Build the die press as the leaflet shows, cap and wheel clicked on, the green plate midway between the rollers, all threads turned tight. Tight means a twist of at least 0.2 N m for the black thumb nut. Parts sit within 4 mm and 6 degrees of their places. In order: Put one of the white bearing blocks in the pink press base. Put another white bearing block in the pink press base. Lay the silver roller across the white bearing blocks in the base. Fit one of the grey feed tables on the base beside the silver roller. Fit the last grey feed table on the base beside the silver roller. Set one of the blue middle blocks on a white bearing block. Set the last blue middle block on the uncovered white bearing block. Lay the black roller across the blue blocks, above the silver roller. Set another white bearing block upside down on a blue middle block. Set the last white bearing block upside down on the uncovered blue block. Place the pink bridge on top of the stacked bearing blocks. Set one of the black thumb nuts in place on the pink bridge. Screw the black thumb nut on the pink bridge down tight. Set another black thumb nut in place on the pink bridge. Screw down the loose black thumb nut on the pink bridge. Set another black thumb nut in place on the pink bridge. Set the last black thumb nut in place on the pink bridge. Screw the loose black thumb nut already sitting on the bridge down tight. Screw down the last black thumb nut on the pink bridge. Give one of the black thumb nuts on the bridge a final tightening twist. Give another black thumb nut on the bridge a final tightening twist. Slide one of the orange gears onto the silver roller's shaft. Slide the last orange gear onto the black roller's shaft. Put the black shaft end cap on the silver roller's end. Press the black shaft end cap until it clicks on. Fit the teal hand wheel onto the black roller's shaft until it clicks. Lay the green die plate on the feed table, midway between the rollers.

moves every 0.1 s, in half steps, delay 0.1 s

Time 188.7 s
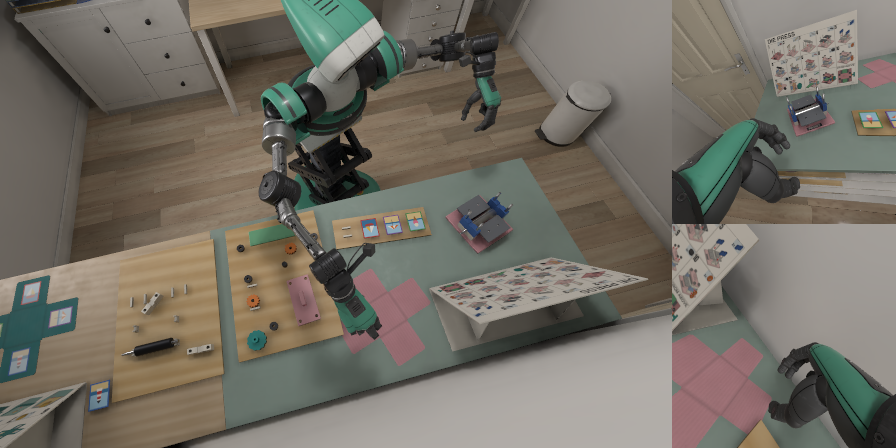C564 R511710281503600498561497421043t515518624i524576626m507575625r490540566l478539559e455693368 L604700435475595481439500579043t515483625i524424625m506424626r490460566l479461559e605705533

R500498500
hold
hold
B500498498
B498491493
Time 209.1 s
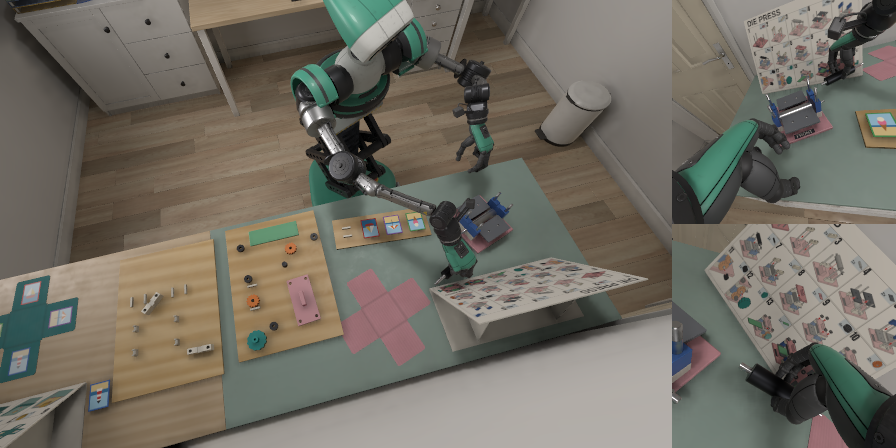C564 R587737326502600497563497422024t515526624i524564626m506565625r490541557l478541552e503707396 L603725411476595482439500579043t515483625i524424625m506424626r490460566l479461559e627720510

R524408539500504500500e518458507 L493506498
R531416549500504500500t504531488r500502499l500501499e523462511
R536428555500504500500e525466514
R543450565500504500500e527478517
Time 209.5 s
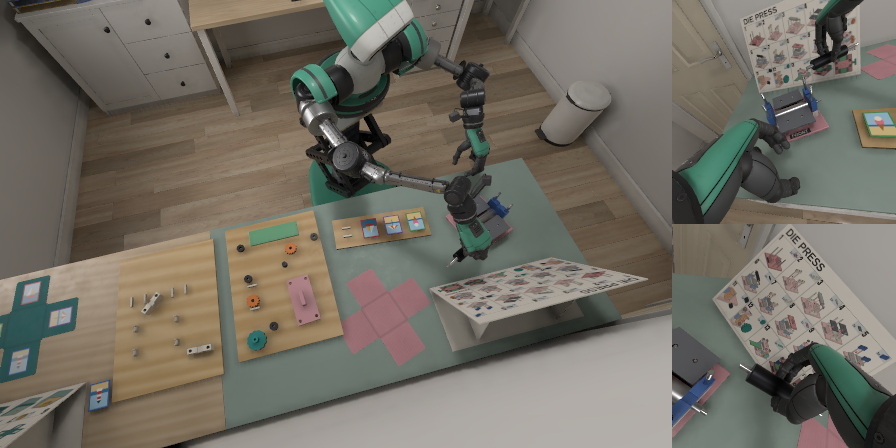C564 R593720335502600497561496421024t514526624i524564626m506565625r490542556l478542551e507698397 L601727410475595481439500579043t515483625i524424625m506424626r490460566l479461559e626721509

R552470576500506500500e529488519
R556486583502506499500e533494521
R557494584502506499500
R556496583500506500500
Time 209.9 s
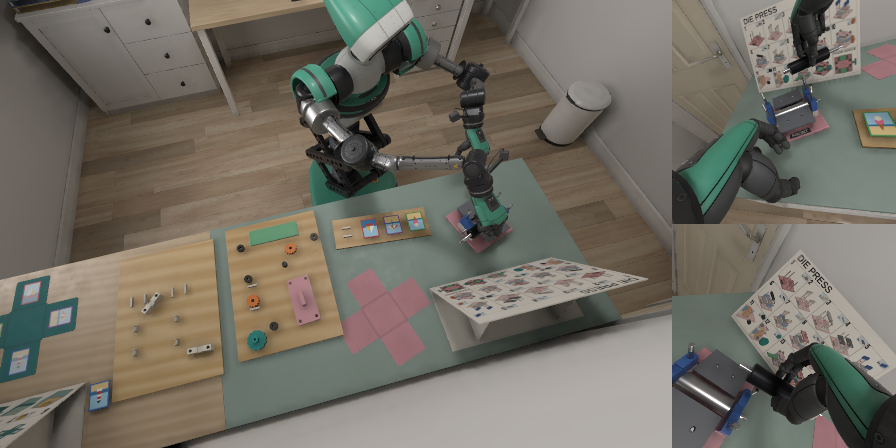C564 R604715351503600498557497418024t515526624i524564626m506565625r490543556l478542551e513695401 L601727410475595481439500579043t515483625i524424625m506424626r490460566l479461559e626721509

R550504578501506502500
R540520560500506500500
R527536540
R513548520
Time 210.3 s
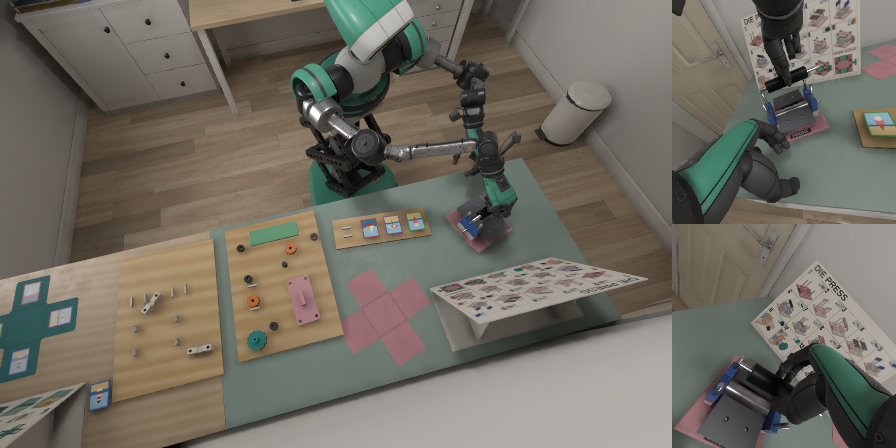C564 R614718365502600497554497416024t515526624i524564626m506565625r490543556l478542551e520696407 L601727410475595481439500579043t515483625i524424625m506424626r490460566l479461559e626721509

R503546508
R498534501
R498516501
hold
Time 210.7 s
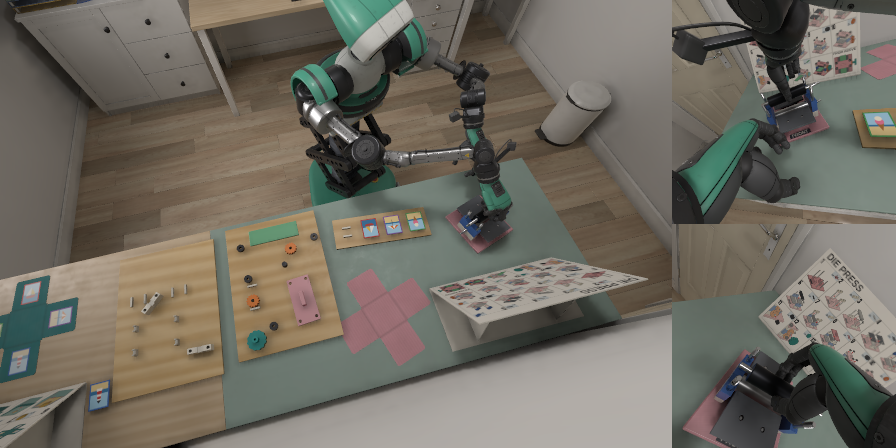C564 R616728367502600498554497416024t515526624i524564626m506565625r490543556l478542551e520702407 L601727410475595481439500579043t515483625i524424625m506424626r490460566l479461559e626721509

R497496502
hold
hold
hold
hold
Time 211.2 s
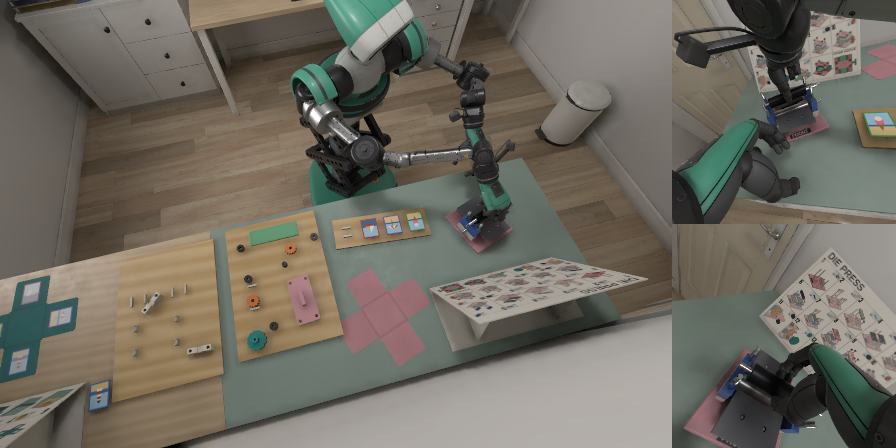C564 R615728367502600498554497416024t515526624i524564626m506565625r490543556l478542551e520703407 L601727410475595481439500579043t515483625i524424625m506424626r490460566l479461559e626721509

hold
hold
Rt505531489i497483494
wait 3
R497494502502502499500
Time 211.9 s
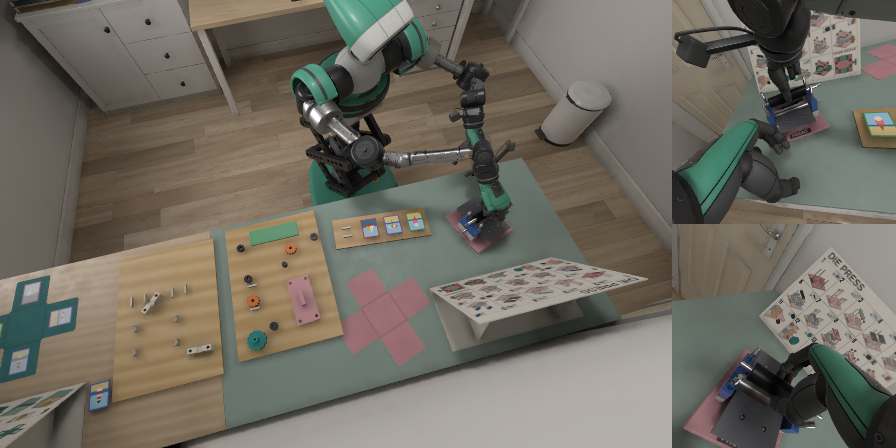C564 R615728367502600498554497416024t516526624i523565626m506564625r490543556l478542551e520702407 L601727410475595481439500579043t515483625i524424625m506424626r490460566l479461559e626721509

R498496504
R500498503500502497500
R500500503500502497500
R498500501
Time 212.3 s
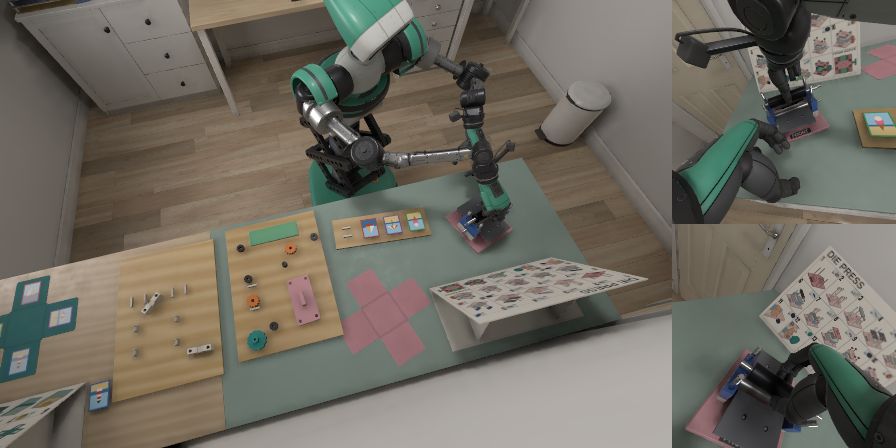C564 R616729367504600498552497415024t516526624i523565626m506564625r490543556l478542551e520703406 L601727410475595481439500579043t515483625i524424625m506424626r490460566l479461559e626721509

R498502501
R498504501
R500508503t503531488
R500508503
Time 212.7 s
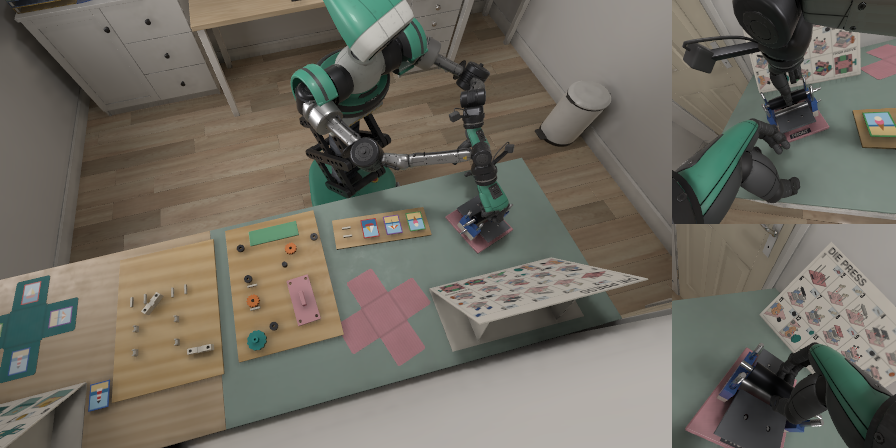C564 R616731367504600498552497415024t516526624i523565626m506564625r490543556l478542551e519704406 L601727410475595481439500579043t515483625i524424625m506424626r490460566l479461559e626721509

R498508501
R498504501
hold
hold
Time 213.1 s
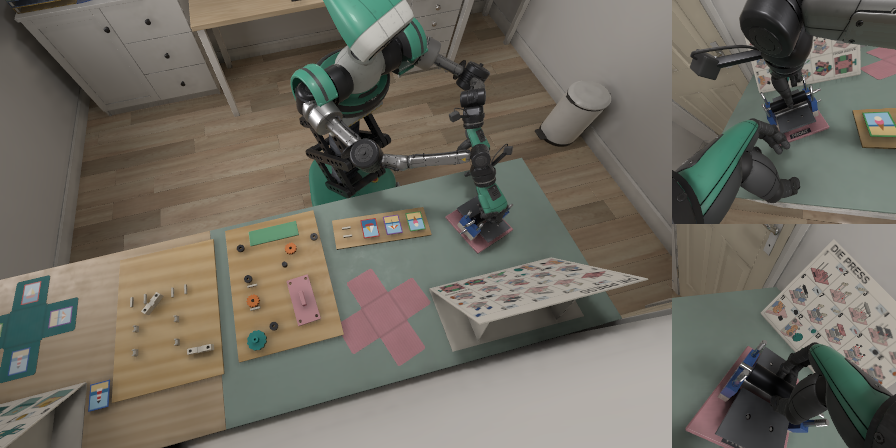C564 R616733367504600498552497415024t515526624i523565626m506564625r490543556l478542551e519705406 L601727410476595481439500579043t515483625i524424625m506424626r490460566l479461559e626721509

R498498501
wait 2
R498502501t501516496i500491498m500493498
Rt500499500i500499500m500499500
Ri500501500m500501500
Rt501498500i499502500m500501500
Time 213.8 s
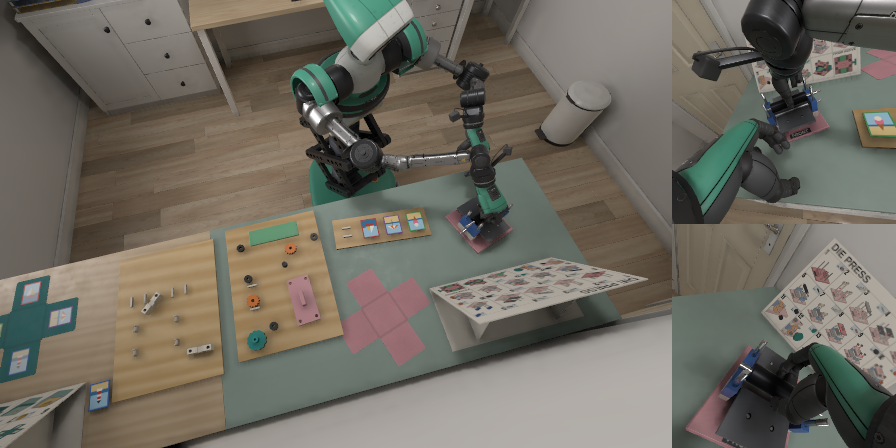C564 R615733367504600498552497415025t515525624i524565626m506566626r490543556l478542551e519706406 L601727410475595481439500579043t515483625i524424625m506424626r490460566l479461559e626721509

Rm500502499
Rt500498500i499502500m500502500
Rt500495500i500507499m500507499r500498504l501498502
Rt500496500m500506500r500499504l500499502
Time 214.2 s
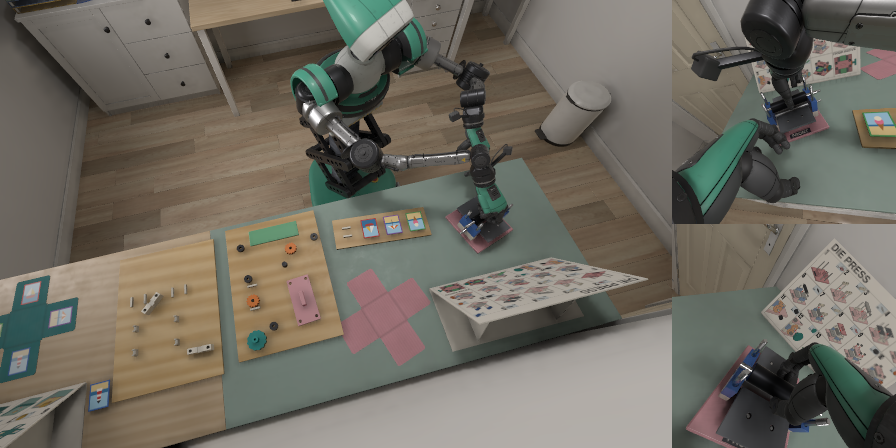C564 R615733367504600498552497415031t515523624i522568626m506568625r490543556l478542551e519706406 L601727410476595481439500579043t515483625i524424625m506424626r490460566l479461559e626721509

Rt500498500i501504499m500504500r500498507l501498506
Rl500500504
Rr500500504l500499502
Rt500501500r500500502l500500502
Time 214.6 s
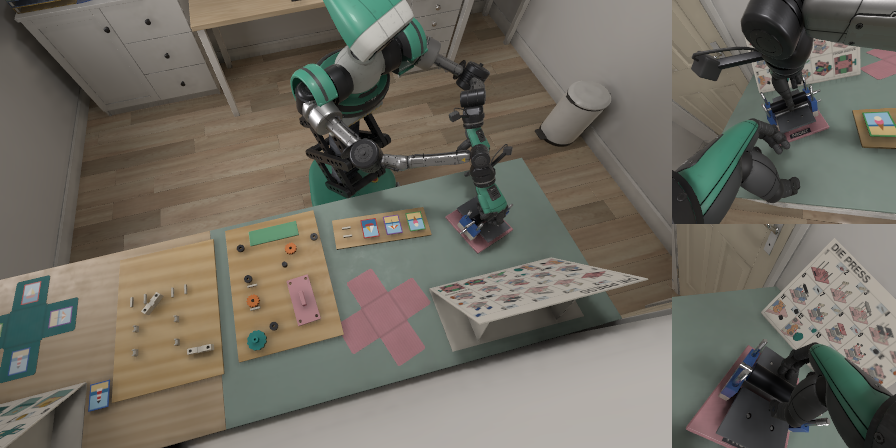C564 R615733367504600498552497415039t515520624i523573625m506574625r490541563l478540556e519706406 L601727410476595481439500579043t515483625i524424625m506424626r490460566l479461559e626721509

Rr500500502
hold
Rr500500502l500500502
hold
Rl501500501
Rl501499501
R500500500r500499500
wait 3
R500492500 L507494512
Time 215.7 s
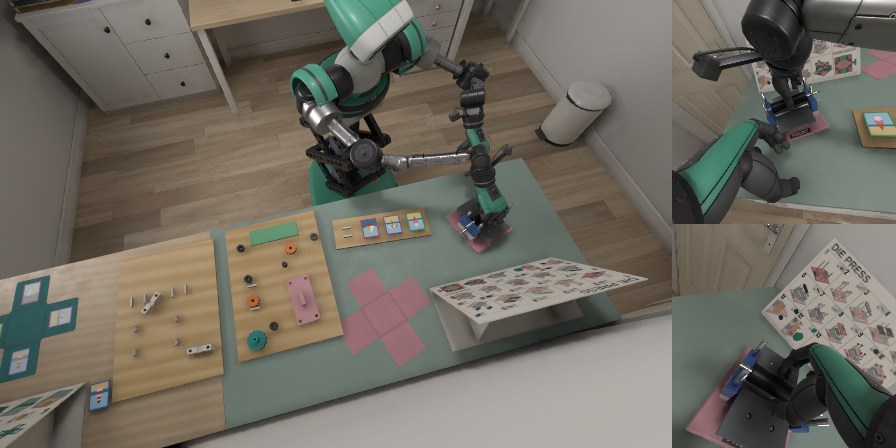C564 R615733367504600498552497415038t515520624i523573625m506574625r490540566l479539560e519706406 L601727410476595481439500579043t515483625i524424625m506424626r490460566l479461559e626721509

R497482500t500503500i500498500m500497500e500484497 L513486525
R493462498i500499500m500498500e495474494 L523474545
R484442492t501513497i500494499m500494498r500501498l500501498e497474492 L534462562
R473426483t500502500i500497500m500497500r500501500l500501500e489470488 L540458575
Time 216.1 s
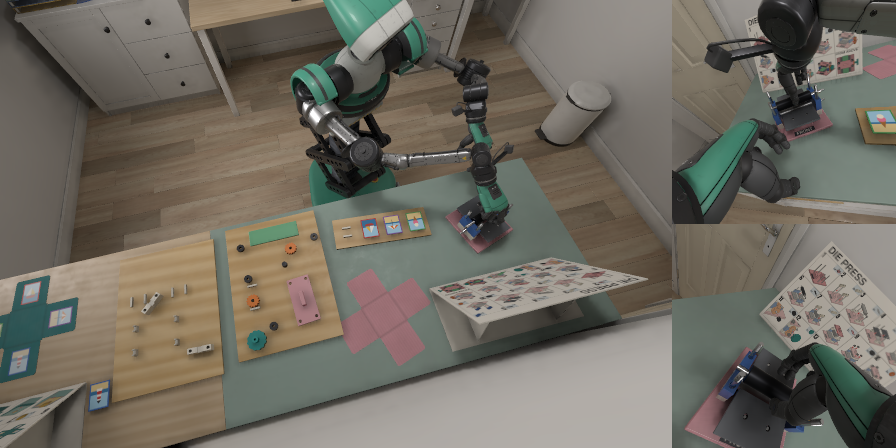C564 R615730367504600498552497415034t515522624i523572625m506572625r490540566l479539560e519703406 L604724415476595481439500579043t515483625i524424625m506424626r490460566l479461559e627720514

R460416473t500509498i500495499m500495498r500500499l500500499 L544454579
R449414465501498502500t499496502i500500501m500500501r500500501l500500501 L543454582
R443420463t500504500i500498500m500498500r500500499l501500500 L542454581
R435436456501498502500t500495501i500501501m500502501r500500501l500500501 L542454581
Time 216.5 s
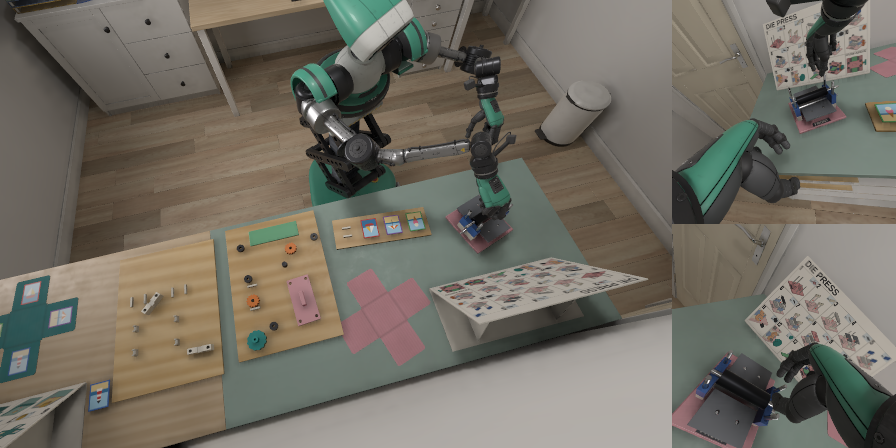C564 R607713361504600499553497415022t515530623i523567625m506567624r490540566l479539559e515696402 L613715432476595481439500579043t515483625i524424625m506424626r490460566l479461559e630716529

R426458448t500497500 L544454579e498464581
R419478441501498502500 L542456576500500500500e492464580
R412492438501498502500 L538460569
R409500438501496502500 L528470551
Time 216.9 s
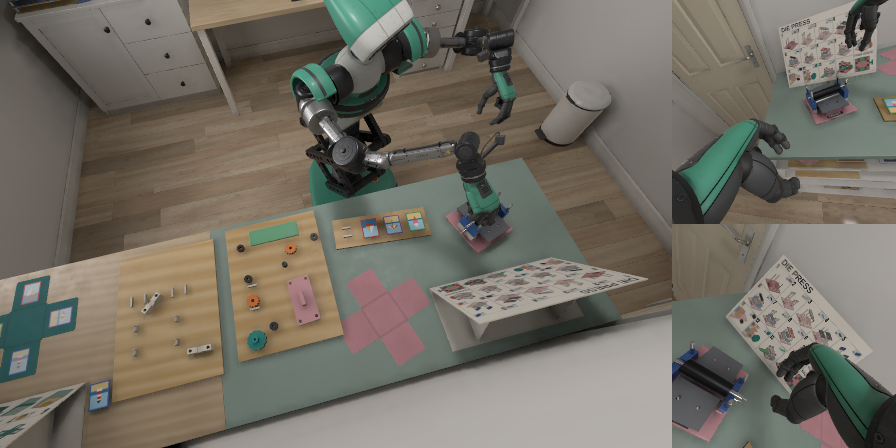C564 R592703350503600499554498416028t515525624i523568626m506569625r490540566l478539560e505693397 L622705449476595481439501579043t515483625i524424625m506424626r490460566l479461559e630709547

R410502435e434508474 L518480534
R410502435501498502500 L509490516
R411500437500498503500
R412506438500496503500
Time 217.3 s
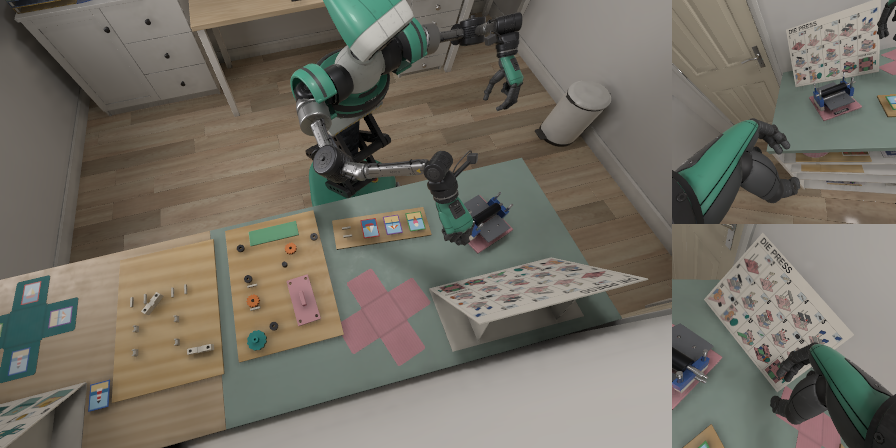C564 R572703337502600500555499417029t515525624i523568626m506569625r490540567l478539560e491696391 L627701457476595481439500579043t515483625i524424625m506424626r490460566l479461559e628705555

R415514439
R417524442501498502500
R426530448
R446526460
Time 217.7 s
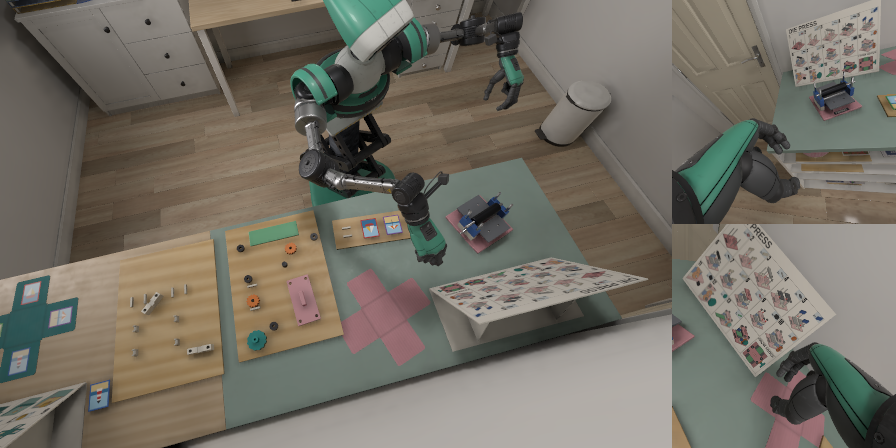C564 R553706324501600500557500418029t515525624i523568626m506569625r490540567l478539560e480698389 L627701457476595481439500579043t515483625i524424625m506424626r490460566l479461559e628705554

R465518476500498500500
R483508490
hold
R500500500
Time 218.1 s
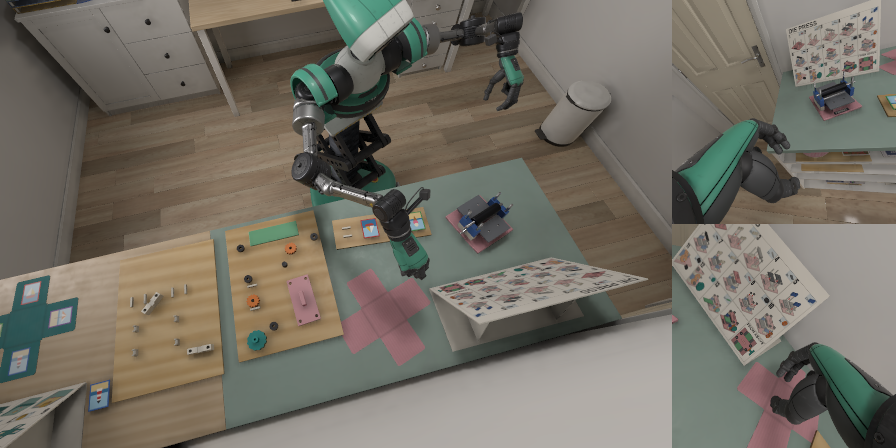C564 R545710318501600500558500419029t515525624i523568626m506569625r490540567l478539560e476700389 L627701457476595481439500579043t515483625i524424625m506424626r490460566l479461559e628705554

hold
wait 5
L501500502
hold
hold
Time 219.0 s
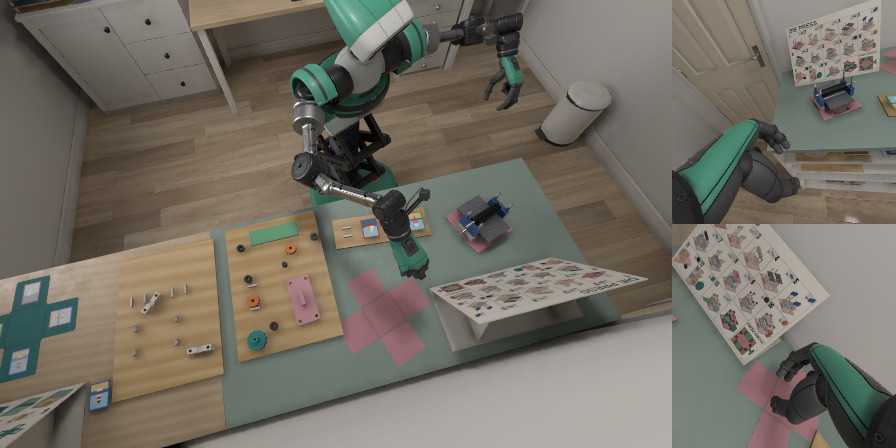C564 R545710317500600500558500419029t515525624i523568626m506569625r490540567l478539560e476700389 L627701457476595481439500579043t515483625i524424625m506424626r490460566l479461559e628705554

hold
B500498499
B502491494
B504480486
L494498495500500500500 B505469479
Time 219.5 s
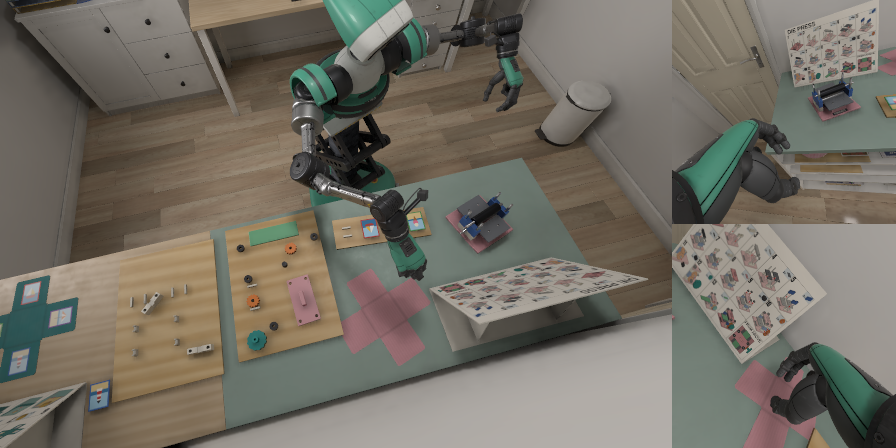C564 R542710316500600500557500418029t515525624i523568626m506569625r490540567l478539560e474700388 L625701455475595481440500580043t515483625i524424625m506424626r490460566l479461559e627705553

L490498490 B506459472
B508451467
B509444462
B509439459
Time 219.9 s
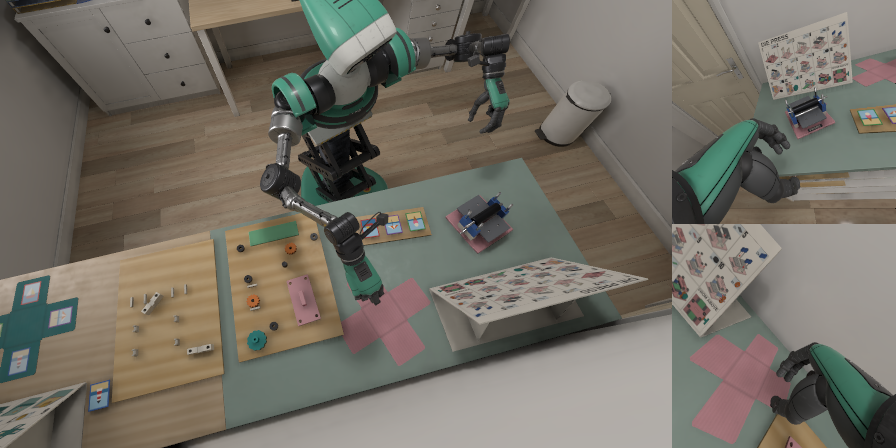C564 R515710302500600500551500414029t515525624i523568626m506569625r490540567l478539560e453700378 L609701434474595483446500584043t515483625i524424625m506424626r490460566l479461559e619705531

B509435456
B509434455
B509433454
B509435456
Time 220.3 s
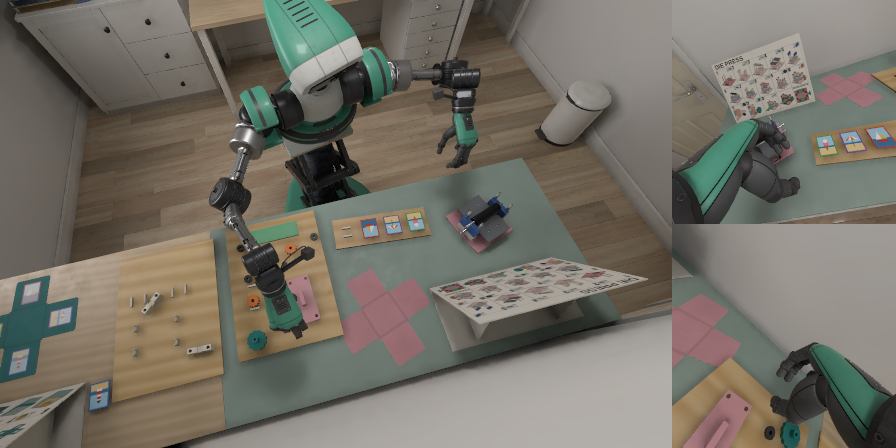C564 R468710282500600500540500408029t515525624i523568626m506569625r490540567l478539560e416700367 L578701401472595487457500590043t515483625i524424625m506424626r490460566l479461559e601705496

B509439458
B508444462
B508451466
B507459472
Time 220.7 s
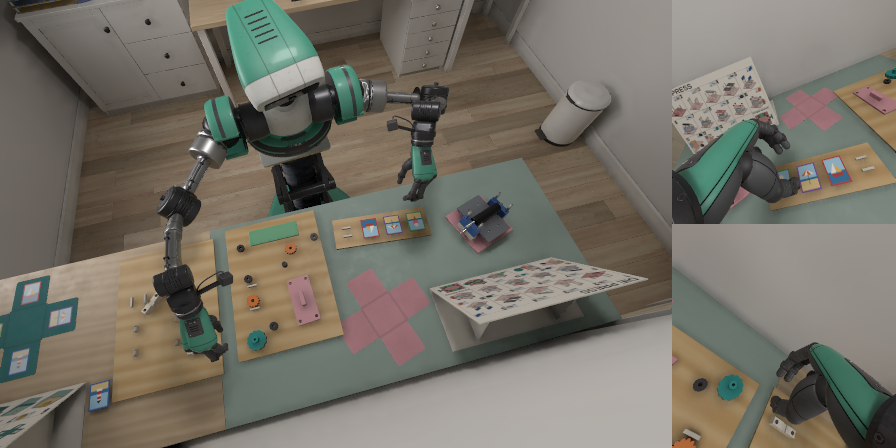C564 R415711269501600500526500404029t515525624i523568626m506569625r490540567l478539560e379700360 L541701371471595491470500595043t515483625i524424625m506424626r490460566l479461559e579705465

B505468478
B503478485
B502489492
hold
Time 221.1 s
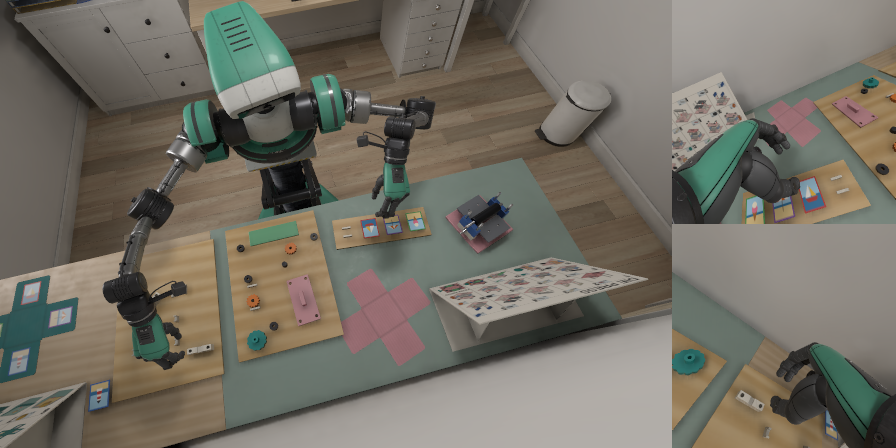C564 R392711265501600500521500402029t515525624i523568626m506569625r490540567l478539560e359700359 L523701360471595493476500597043t515483625i524424625m506424626r490460566l479461559e566705449

hold
hold
hold
hold
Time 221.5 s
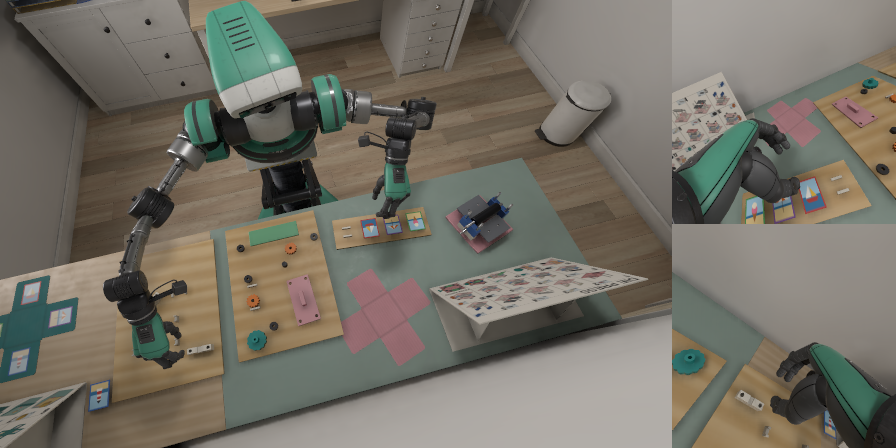C564 R393710266500600500521500402029t515525624i523568626m506569625r490540567l478539560e358700359 L525701360470595492476500597043t515483625i524424625m506424626r490460566l479461559e565705449

hold
hold
hold
hold
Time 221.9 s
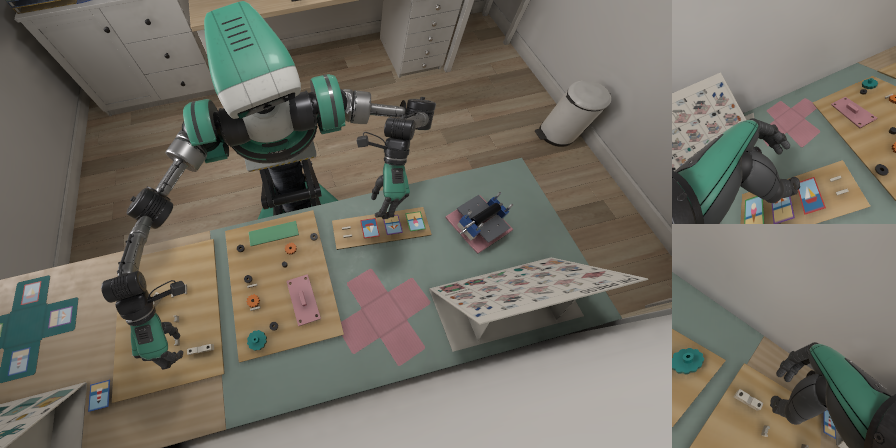C564 R393710266500600500520500402029t515525624i523568626m506569625r490540567l478539560e358700359 L524701360470595492476500597043t515483625i524424625m506424626r490460566l479461559e565705449

R498502501
R498516501
R500534500
R500560500
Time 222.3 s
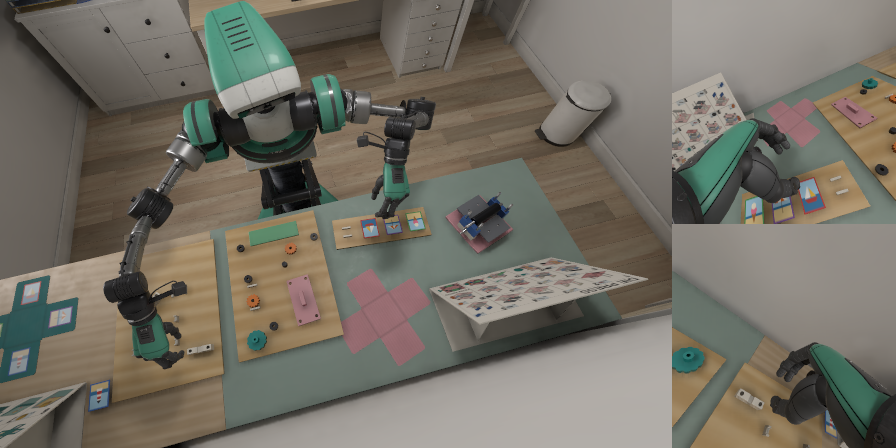C564 R393713266500600500520500402029t515525624i523568626m506569625r490540567l478539560e358701359 L524701360470595492476500597043t515483625i524424625m506424626r490460566l479461559e565705449

R499580498
R497584500
R498572501
R498550501
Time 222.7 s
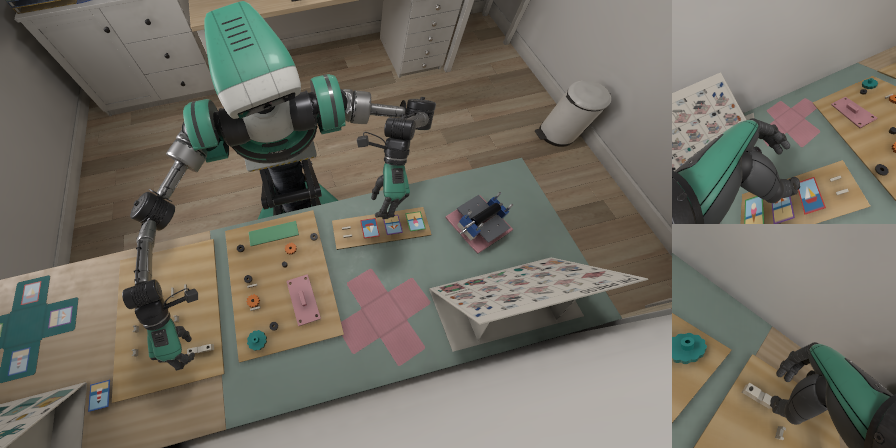C564 R392729265500600500520500402029t515525624i523568626m506569625r490540567l478539560e355709361 L524701360470595492476500597043t515483625i524424625m506424626r490460566l479461559e565705449

R500528500
R500512500
hold
hold
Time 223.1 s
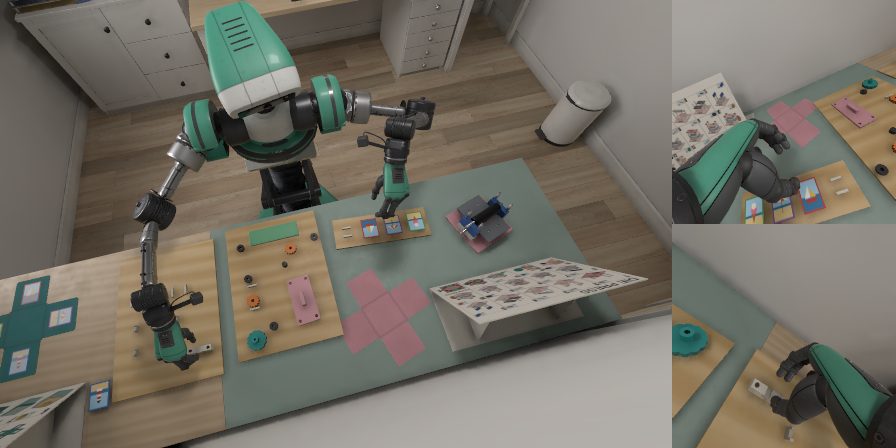C564 R392735265500600500520500402029t515525624i523568626m506569625r490540567l478539560e353712362 L524701360470595492476500597043t515483625i524424625m506424626r490460566l479461559e565705449

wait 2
R500514500
R500530500
R500544503
R500548503
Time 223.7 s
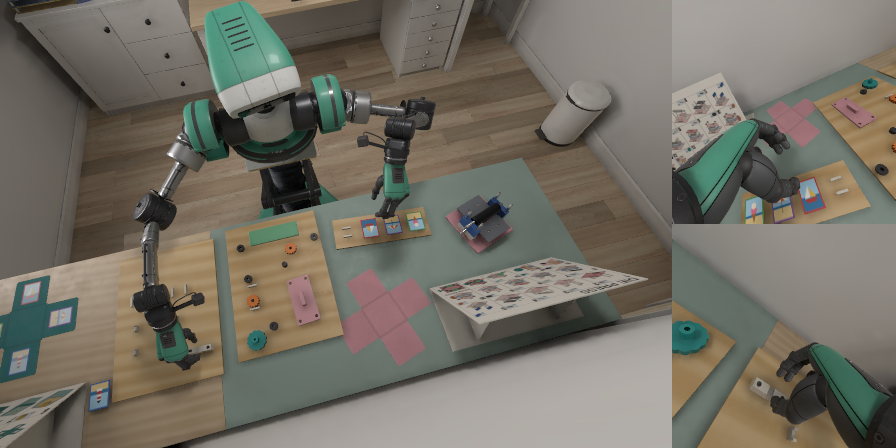C564 R392738265500600500520500402029t515525624i523568626m506569625r490540567l478539560e353714363 L524701360470595492476500597043t515483625i524424625m506424626r490460566l479461559e565705449

R498538501
R500522500t500503500i500496500m500498500
R500512500t500505500i500494500m500496500
Rm500496500
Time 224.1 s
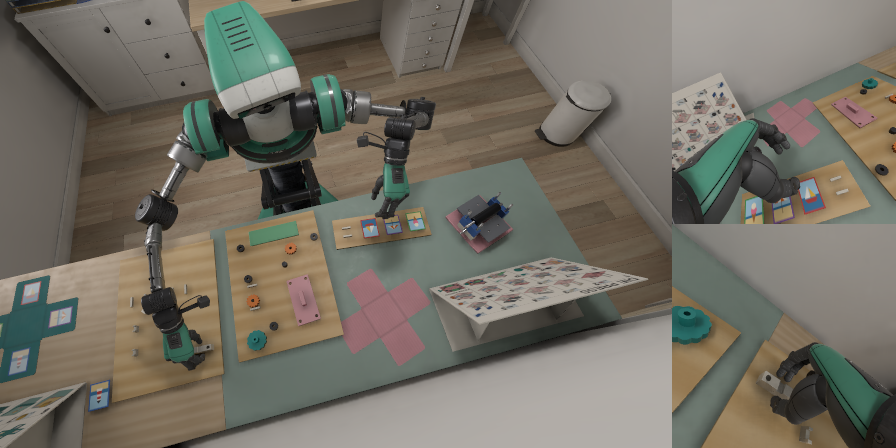C564 R392746266500600500520500402028t515525624i523568626m506569625r490540567l478539560e352717364 L524701360470595492476500597043t515483625i524424625m506424626r490460566l479461559e565705449

Rt500504500i500494499m500496500
Rt500503500i500494499m500496500
Rt500503500i500495500m500496500
Rt500501500i500498500m500495500
